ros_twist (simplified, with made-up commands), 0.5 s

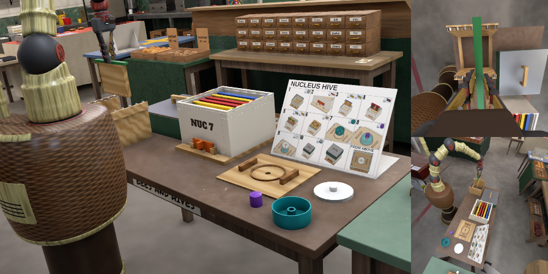R 606 314 392, -1 0 -100, 97 -25 -1, 18. Base. Camera -771 -1105 676, 77 54 -35, 53 -84 -12

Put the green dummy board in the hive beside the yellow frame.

twist: {linear: {x: 0.001, y: -0.231, z: 0.005}, angular: {x: -0.01, y: 0.00, z: -0.01}}
gripper: {position: 0.009}
cmd_vel: {linear: {x: 0.000, y: 0.000}, angular: {z: 0.000}}
